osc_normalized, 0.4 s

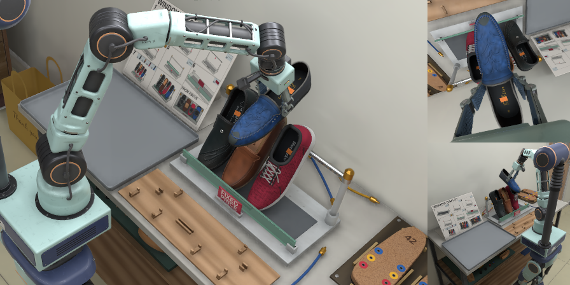R 552 -216 378, 42 13 -90, -3 99 13, 73. Base. Camera -500 -941 1380, 55 48 -68, 72 -69 10

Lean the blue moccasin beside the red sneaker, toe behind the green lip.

[-0.033, -0.677, -0.131, -0.041, -0.183, -0.034, 0.07, 0.000, 0.000, 0.000]
